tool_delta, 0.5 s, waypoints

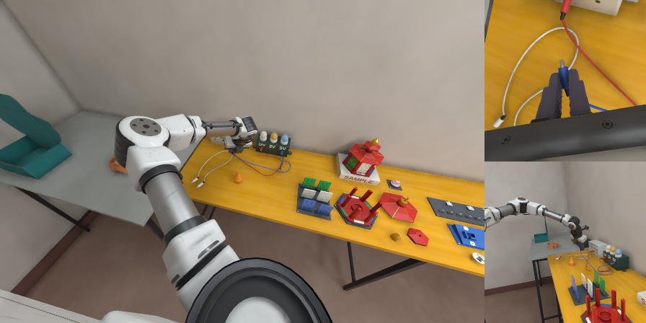R -48 566 612, -29 87 40, 94 18 27, 10. Camera 654, 0 72 69, 100 0 0

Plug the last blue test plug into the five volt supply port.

R552465563481516554490
